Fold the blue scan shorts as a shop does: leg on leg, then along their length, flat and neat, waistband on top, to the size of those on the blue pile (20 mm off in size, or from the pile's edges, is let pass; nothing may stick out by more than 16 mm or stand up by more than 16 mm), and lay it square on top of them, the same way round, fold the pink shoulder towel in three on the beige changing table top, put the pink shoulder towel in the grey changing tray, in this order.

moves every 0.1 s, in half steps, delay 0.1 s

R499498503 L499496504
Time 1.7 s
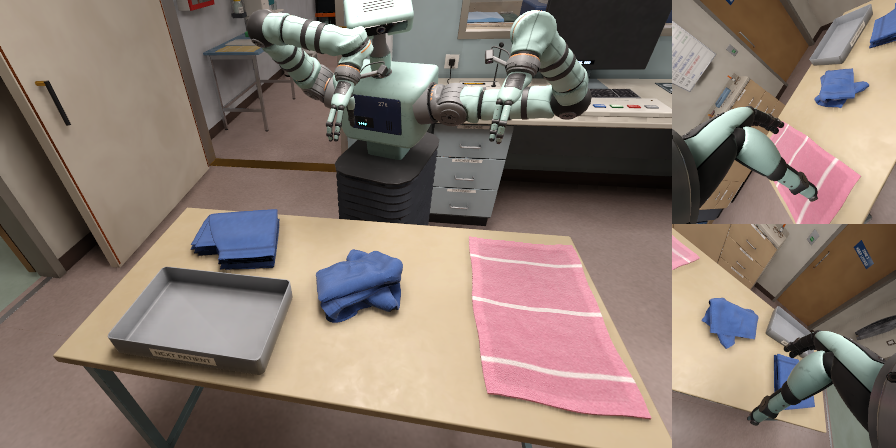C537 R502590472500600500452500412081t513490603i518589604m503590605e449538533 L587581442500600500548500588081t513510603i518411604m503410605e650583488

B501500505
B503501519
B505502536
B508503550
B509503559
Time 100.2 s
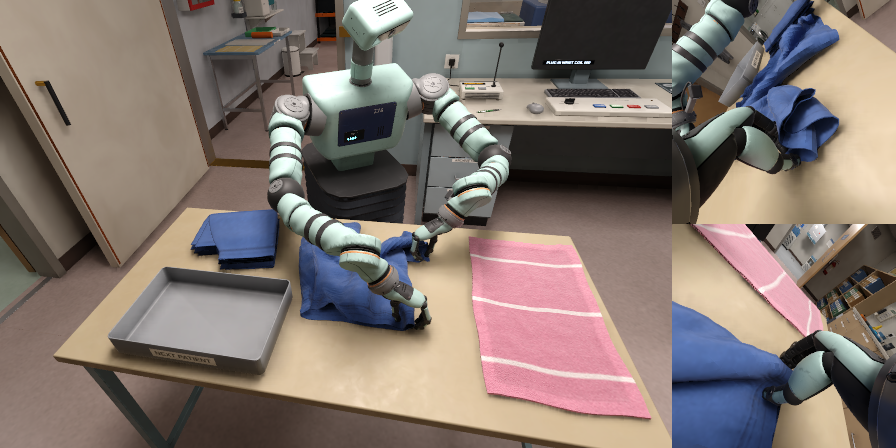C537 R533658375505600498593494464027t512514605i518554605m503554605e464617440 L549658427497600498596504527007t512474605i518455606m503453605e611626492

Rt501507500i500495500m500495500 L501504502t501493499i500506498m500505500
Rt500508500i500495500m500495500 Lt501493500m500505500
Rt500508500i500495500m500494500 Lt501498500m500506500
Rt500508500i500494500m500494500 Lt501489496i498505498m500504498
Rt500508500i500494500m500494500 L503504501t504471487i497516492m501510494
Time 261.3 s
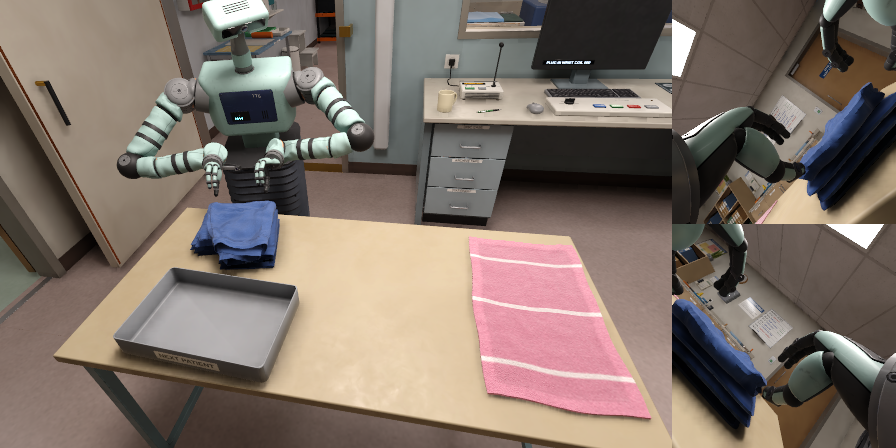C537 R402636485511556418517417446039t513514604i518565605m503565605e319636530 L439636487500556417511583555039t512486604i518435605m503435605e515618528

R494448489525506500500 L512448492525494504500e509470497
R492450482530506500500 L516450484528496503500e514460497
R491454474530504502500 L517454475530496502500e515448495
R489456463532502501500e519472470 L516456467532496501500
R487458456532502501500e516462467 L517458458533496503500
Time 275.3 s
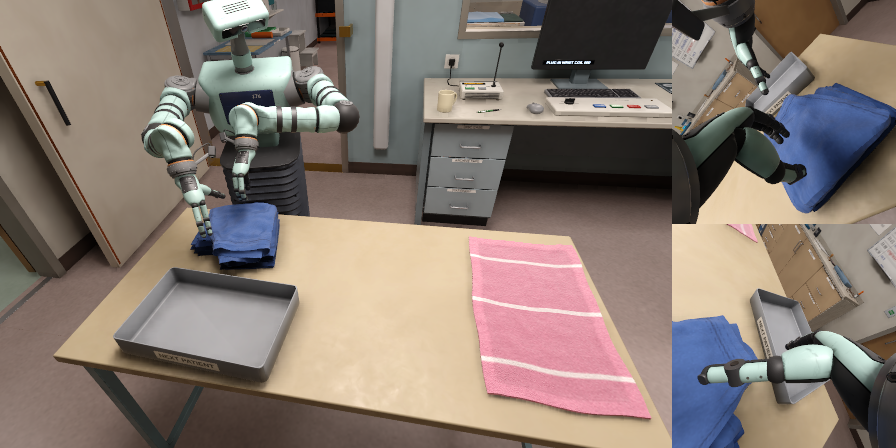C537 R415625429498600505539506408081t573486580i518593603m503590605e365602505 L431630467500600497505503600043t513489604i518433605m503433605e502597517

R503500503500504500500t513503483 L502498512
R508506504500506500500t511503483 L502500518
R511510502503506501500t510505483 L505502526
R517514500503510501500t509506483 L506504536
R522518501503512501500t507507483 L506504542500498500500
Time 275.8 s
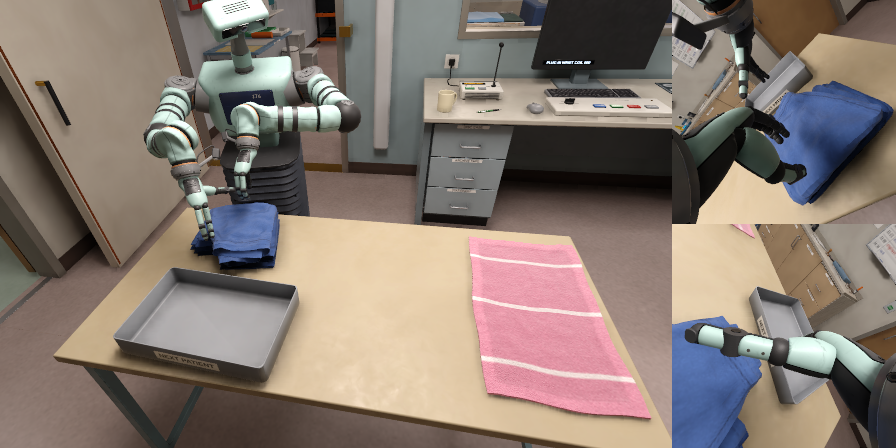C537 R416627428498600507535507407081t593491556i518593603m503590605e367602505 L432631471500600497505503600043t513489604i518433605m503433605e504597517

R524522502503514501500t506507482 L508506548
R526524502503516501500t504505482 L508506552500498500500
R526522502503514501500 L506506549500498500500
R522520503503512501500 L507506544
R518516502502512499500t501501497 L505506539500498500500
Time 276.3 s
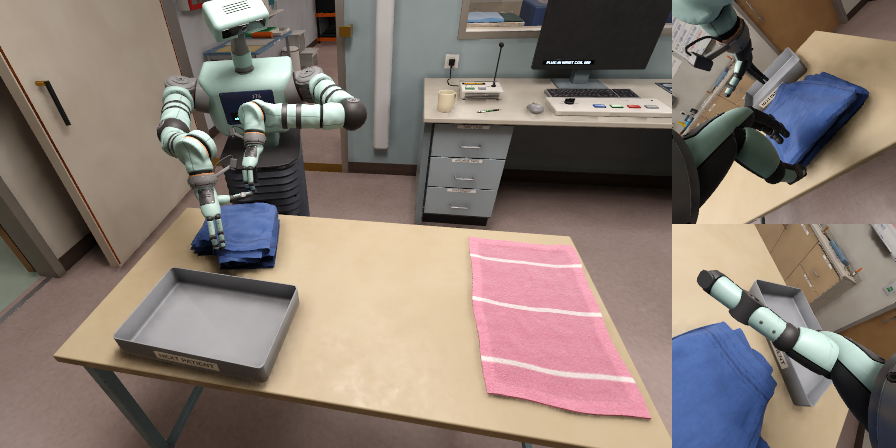C537 R423634428498599510522510403077t602502531i518593603m503590605e377599507 L434633483500600496504504600043t513489604i518433605m503433605e509596519

R511512502502510499500 L504502528
R506506504 L501500521
R503500508500502500500 L500498513
R498498507 L498498507
R496498508
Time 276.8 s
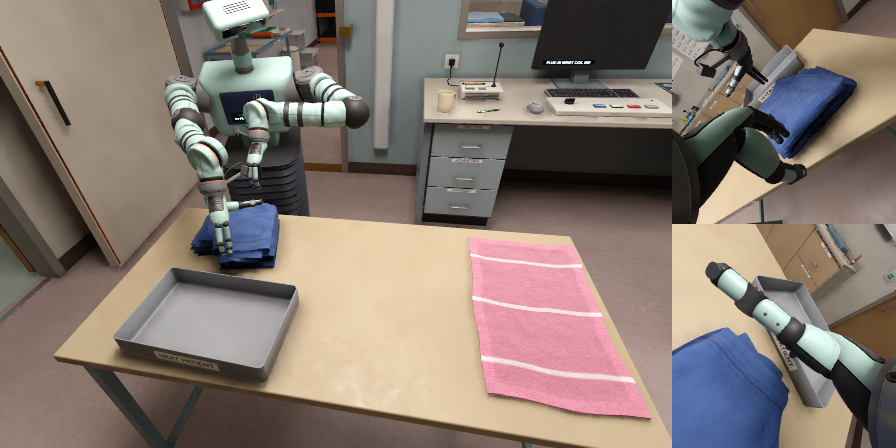C537 R427638427498599512516512402072t604506529i518593603m503590605e388593510 L435635490500600496503504600043t513489604i518433605m503433605e510595520

hold
R496496508
hold
L499496503
hold
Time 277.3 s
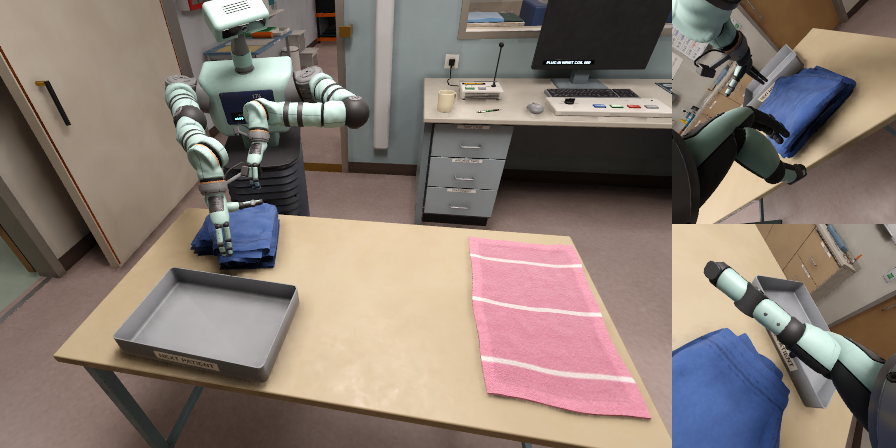C537 R427638427498599512515512402074t603505529i518593603m503590605e389592510 L435635490500600496503504600043t513489604i518433605m503433605e510595520

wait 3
L496498501
hold
hold
R496498508 L499496503
R496500508498500501500e493510498
R494504508
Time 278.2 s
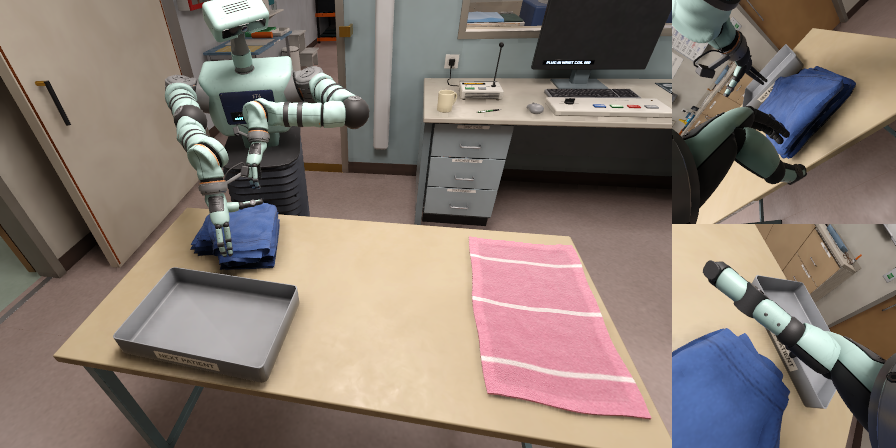C537 R428638427499599512515512402074t603505529i518593603m503590605e390592511 L435635490500600496503504600043t513489604i518433605m503433605e510595520

R494508508
R495510510497500499500
R497514510
R496516508496500499500
R496516508
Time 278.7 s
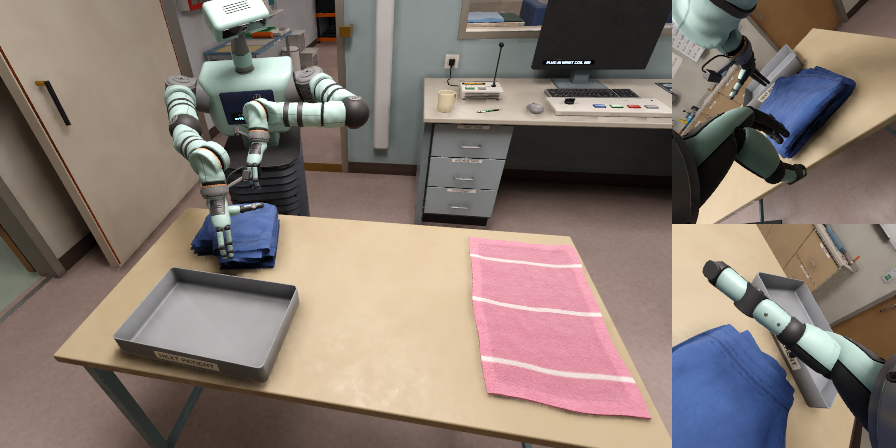C537 R427641427498599510515510402074t603504528i518593603m503590605e385598509 L435635490500600496503504600043t513489604i518433605m503433605e510595520

R496518508496498499500
R499518509
R499518509497498499500
R498518507496498499500
R496518508
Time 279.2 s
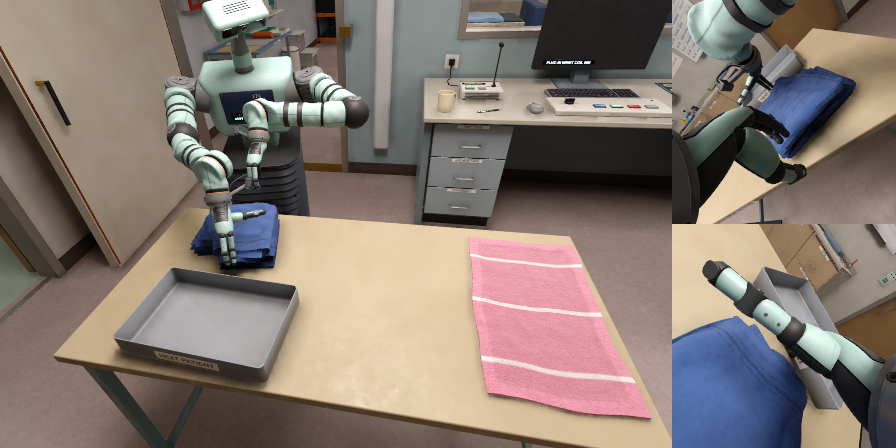C537 R428647427498600507517507402075t603504528i518593603m503590605e381605508 L435635490500600496503504600043t513489604i518433605m503433605e510595520

R496518508497500499500
R498520507
R497520510
R496512514
R495502517
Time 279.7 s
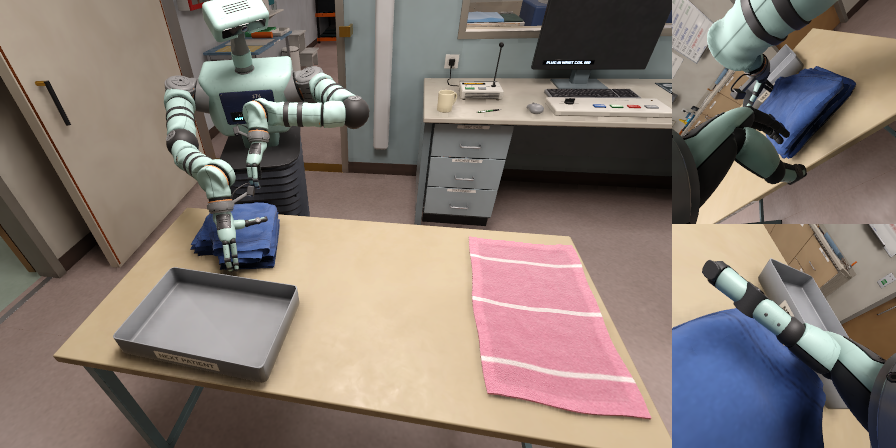C537 R428654428499600505517505402075t603504528i518593603m503590605e378610509 L435635490500600496503504600043t513489604i518433605m503433605e510595520

R496494520
R498492524
R497488522
R497484516
R498484513
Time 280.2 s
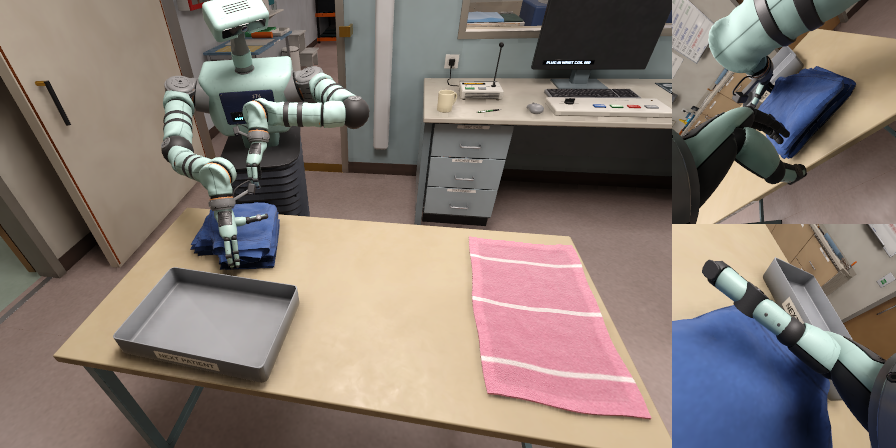C537 R427653433499600505517505402075t603504528i518594602m503590605e373615509 L435635490500600496503504600043t513489604i518433605m503433605e510595520

R498486511
R498488507
hold
R499494504
hold
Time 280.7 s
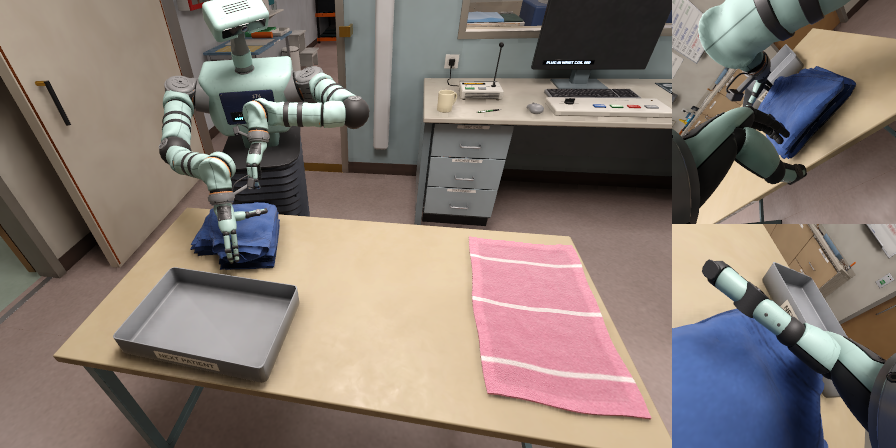C537 R427651434499600505517505402075t603504528i518594602m503590605e372615509 L435635490500600496503504600043t513489604i518433605m503433605e510595520

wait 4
R497496503
hold
R498496505
hold
hold
hold
R498492505
R498488507
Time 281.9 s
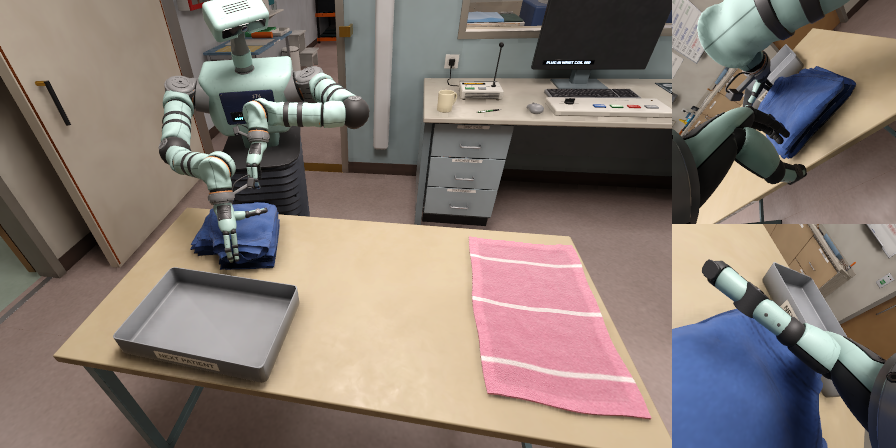C537 R427650435499600505517505402075t603504528i518594602m503590605e371615508 L435635490500600496503504600043t513489604i518433605m503433605e510595520

R499488509
R500490513
R499492515
R498494511
R499494509
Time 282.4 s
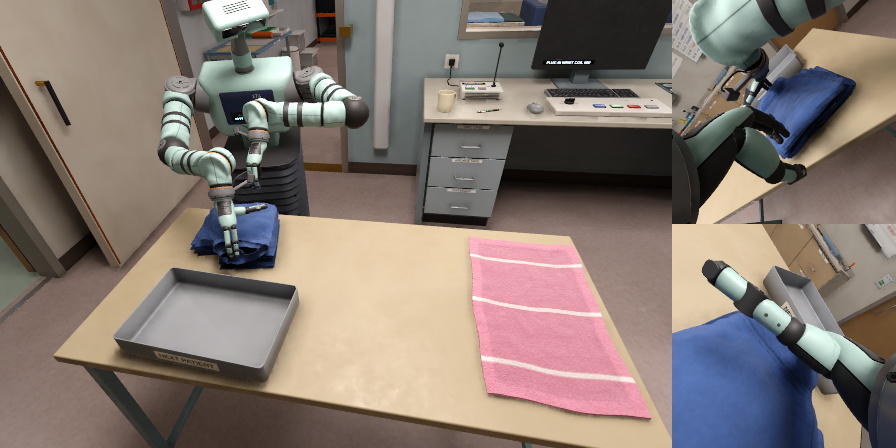C537 R427649437499600505517505402075t603504528i518594602m503590605e370616509 L435635490500600496503504600043t513489604i518433605m503433605e510595520

hold
hold
hold
R500496500
R499496496
R499496492
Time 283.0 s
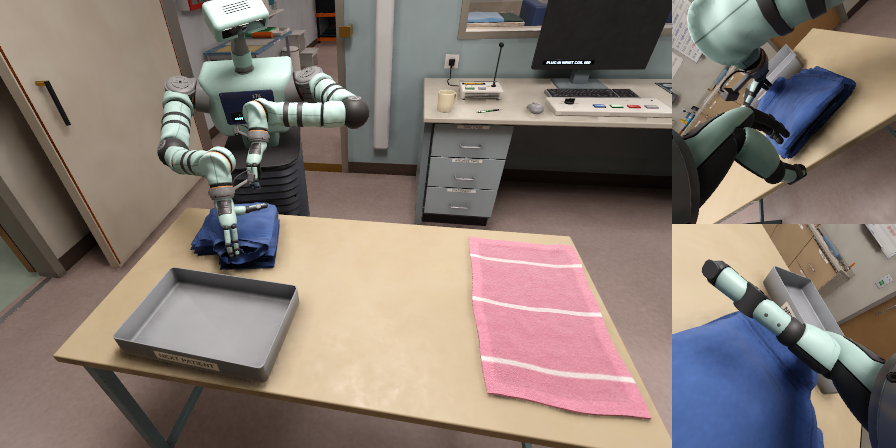C537 R427648437499600505517505402076t603504528i518594602m503590605e370616509 L435635490500600496503504600043t513489604i518433605m503433605e510595520

R502494487
R502492480
R499488479500500500500
R497484486500498500500
R495478491
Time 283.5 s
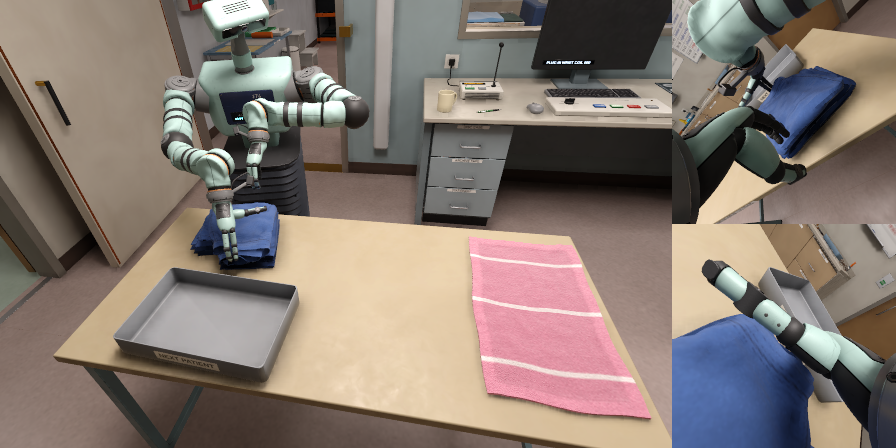C537 R428647431499600506517506402075t603504528i518594602m503590605e374611508 L435635490500600496503504600043t513489604i518433605m503433605e510595520

R492470494497498499500
R491462499
R492462501
R492464501497498499500
R491464503
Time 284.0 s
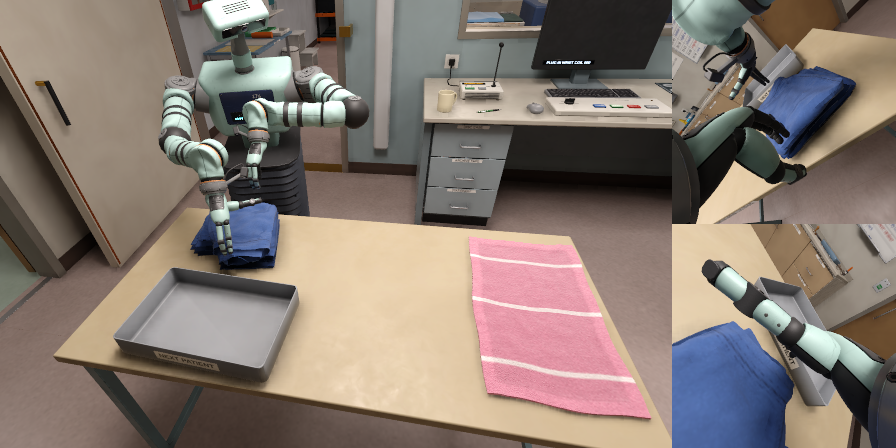C537 R426639429499600504519504402076t603504528i518594602m503590605e375607507 L435635490500600496503504600043t513489604i518433605m503433605e510595520

R487468506498498501500
R486470509497498499500e481490494
R482470510497498499500
R481470511497498499500
R481474511498498501500
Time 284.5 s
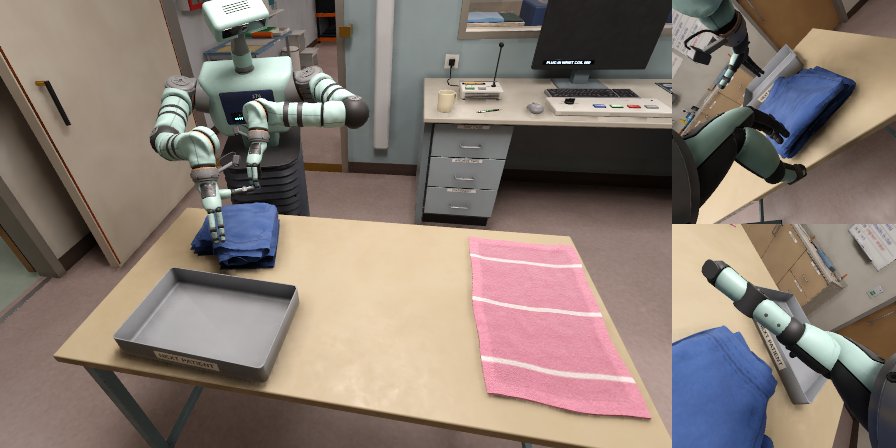C537 R423631430500600502521502402076t603504528i518594602m503590605e369605506 L435635490500600496503504600043t513489604i518433605m503433605e510595520

R482480510498498501500
R486486509
R490490508
R494490506500498500500
hold
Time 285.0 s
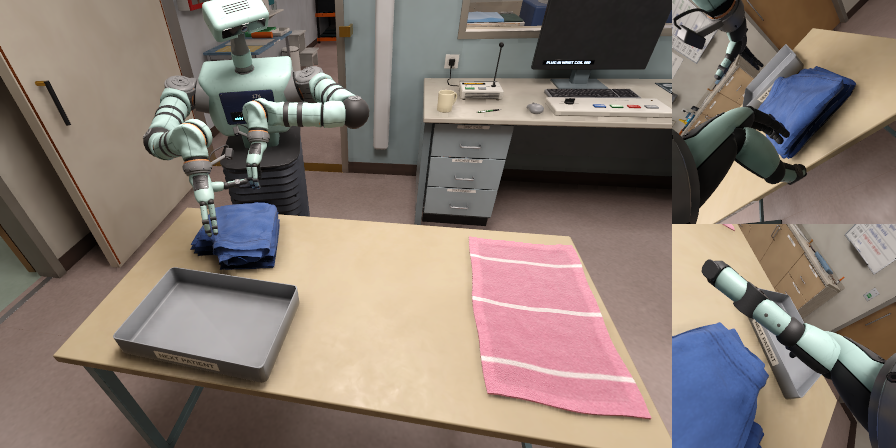C537 R419627432500600500522500402076t603504528i518594602m503590605e364606505 L435635490500600496503504600043t513489604i518433605m503433605e510595520

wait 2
R497496503 L497496503
R491496503500502500500 L492496503 B500500503
R480498505500504500500 L487498500500502500500 B500500507
R474498505500504500500 L483498500500504500500 B500500510
R467496503500506500500 L479496501500506500500 B501500512
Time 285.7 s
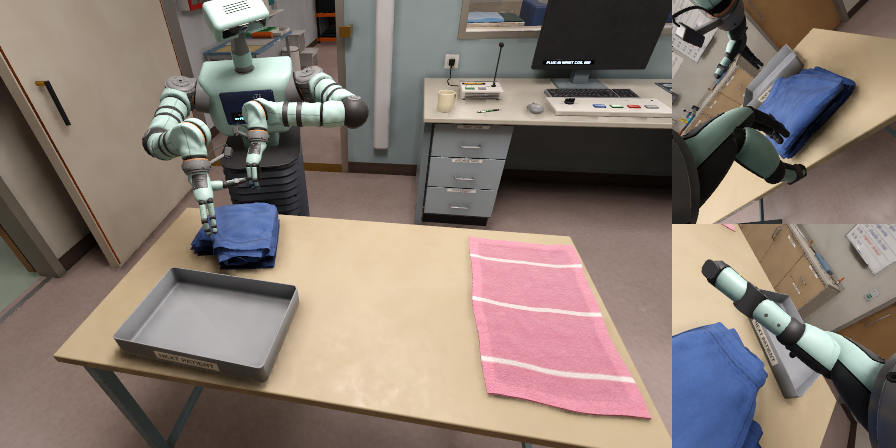C537 R419627432500600500522500403076t603504528i518594602m503590605e363606505 L434635490500600496502504600043t513489604i518433605m503433605e510595520

R461496503500506500500 L475496500500506500500 B501500515
R457498504500506500500 L470498498500506500500 B501500517
R451498504500508500500 L466498499500508500500 B501500519
R447496506500508500500 L464496500498508501500 B501500521
R447496506500508500500 L464496500498510501500 B500500521
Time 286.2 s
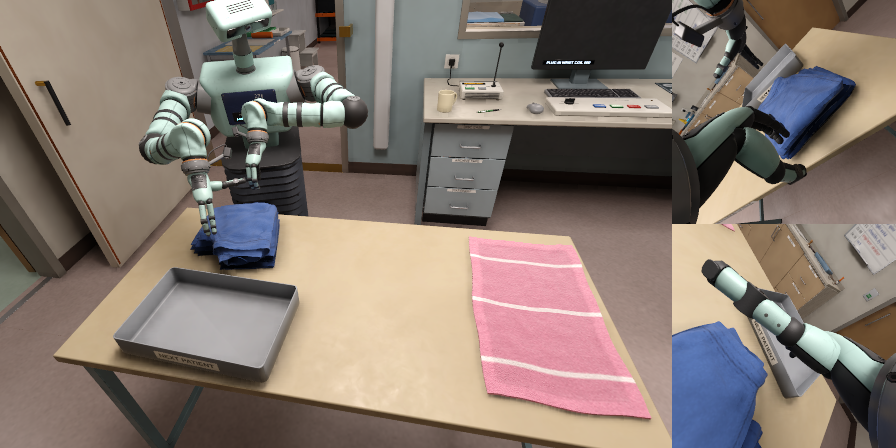C537 R418627432500600500522500402076t603504528i518594602m503590605e361609501 L434635490500600497503503600043t513489604i518433605m503433605e509596522

R446496504500510500500 L464496500500510500500 B500500521
R446496504500510500500 L464496500500508500500 B501500522
R446496504500508500500 L466496499500508500500 B501500522
R451500504503508501500 L468498499500508500500 B501500520
R455498505503508501500 L468498500498508501500 B501500518
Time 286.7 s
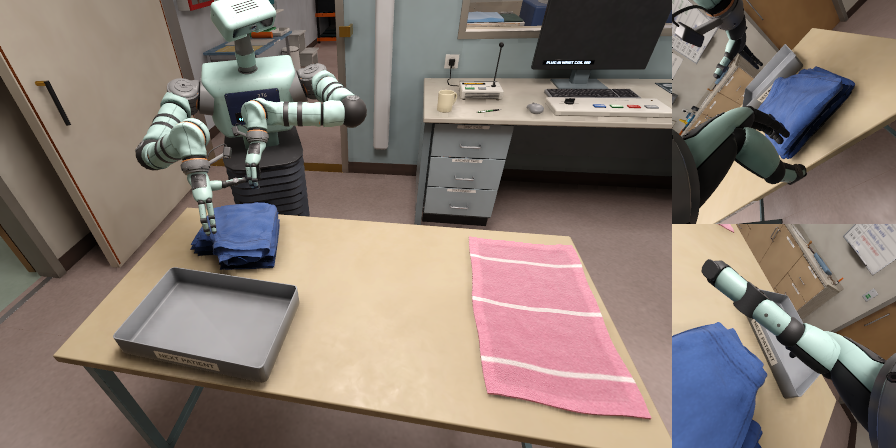C537 R418627432501600500522500403076t603504528i518594602m503590605e359612498 L434635490500600497503503600043t513489604i518433605m503433605e509597527

R459494504500506500500 L473496501498506501500 B501500516
R465496504500506500500 L477496502500506500500 B500500514
R474498505 L481496500 B500500512
R480496505500502500500 L485496501500504500500 B500500509
R488496502500502500500 B501500505
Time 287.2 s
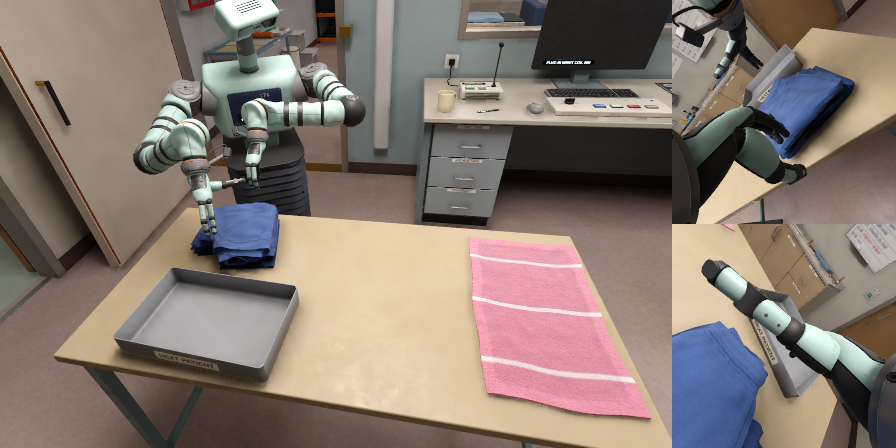C537 R419627432500600501523501403076t603504528i518594602m503590605e358614495 L434635490501600496502504600043t513489604i518433605m503433605e508597529

L499498503
hold
hold
hold
Rt497495514i500493503m500497500 L499498504498500501500m500499500
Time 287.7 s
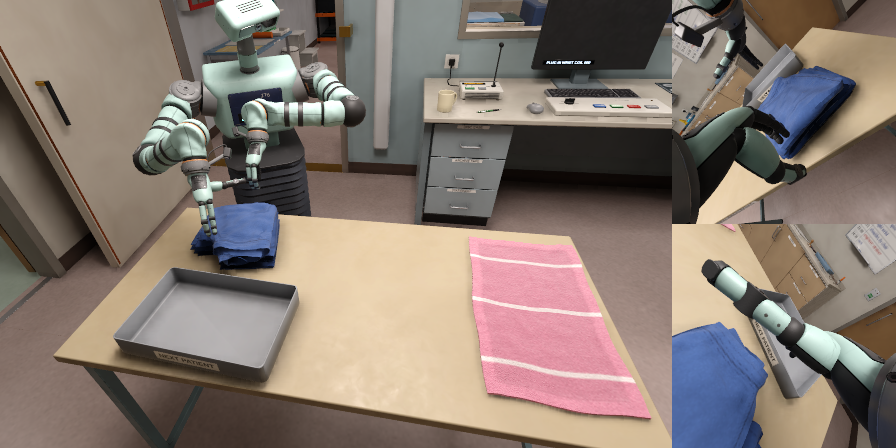C537 R419627432500600501523501403076t603504528i518594602m503590605e358614494 L434635490501600496503504600043t513489604i518433605m503433605e508598530

Rt483488540i500488503m500491500 L499498504496500499500
R504498501503500501500t462487559i500485502m500488500 L498500505489500500500
R506498500504500501500t438495559i500489500m500488500 L496500506485500501500
R509496501507500502500t424509540i500493499m500490500 L494502506481500500500
R511496502507502502500i500499499m500495500 L492504507477500502500
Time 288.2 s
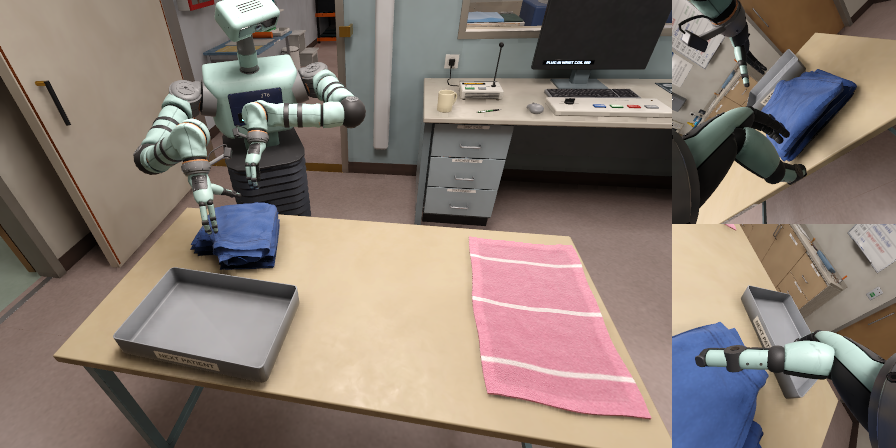C537 R419627432500600503522503403076t569489585i518577606m503578605e359613494 L434636490500599489503511599043t513489604i518433605m503432605e508599530

R511498502507502502500i500496500m500497500 L490506508473500501500
R512500504507500502500t490509500 L490506508471498502500
R512500504507500502500t497504501i500495500m500497500 L489506506469498502500
R512500504508502504500t500519500i500486499m500492499 L491508503469500502500
R512500504508502504500t500501500i500499500m500499500 L492508503470500500500
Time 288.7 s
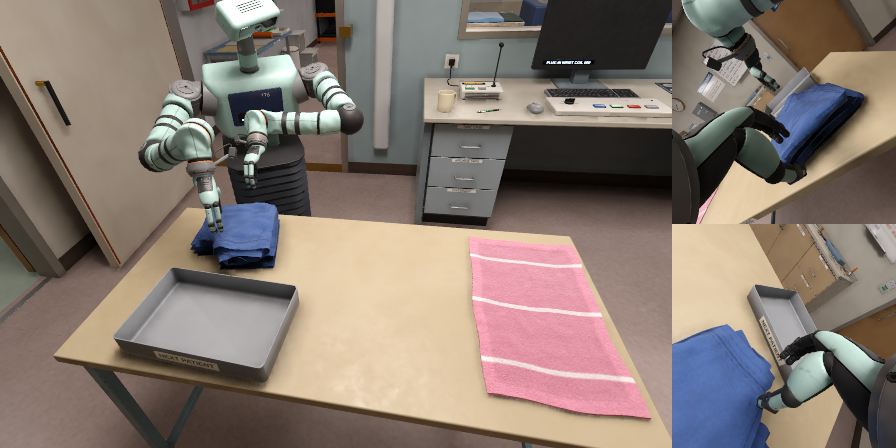C537 R422628432498599510522510403056t513504605i518572605m503572605e364611493 L431638491500593464502536593043t513489604i518433605m503432605e506605530

R513500506509500501500t500514498i500493499m500496499 L492510503470500500500
R511502507509500501500t499494499i500507500m500504500 L492510501471500502500
R511502507510500503500 L493510498469500502500e492518503
R511502509511500502500 L494510496468500500500e489514500
R512504511511500502500 L494510494470498500500e485518501
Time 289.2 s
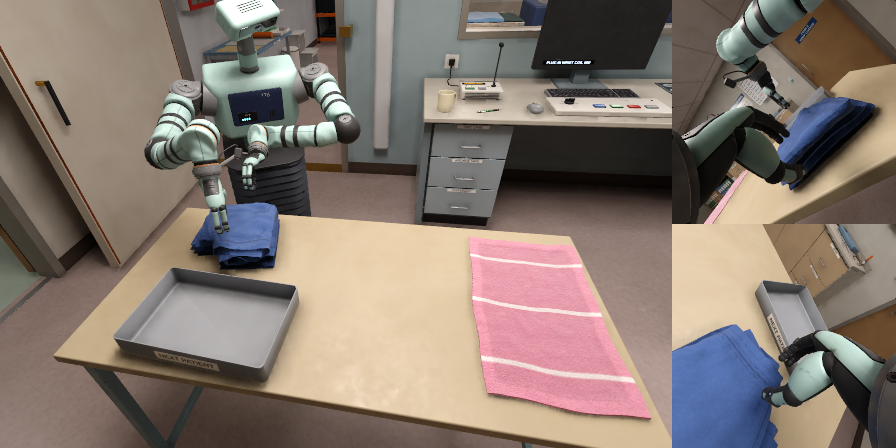C537 R426629433496598519521520404047t513510604i518569605m503570605e370608493 L429640489499579439501561579043t513489604i518433605m503432605e504613531

R513506512513500502500 L493512492471498502500e484520501
R513506512513500502500 L491512493471500502500e481516500
R511508513511500502500 L491512493472500499500e481516500
R511506513510500503500 L490510491475500500500e481514500
R508506512510500503500 L493508492479500501500e484512501
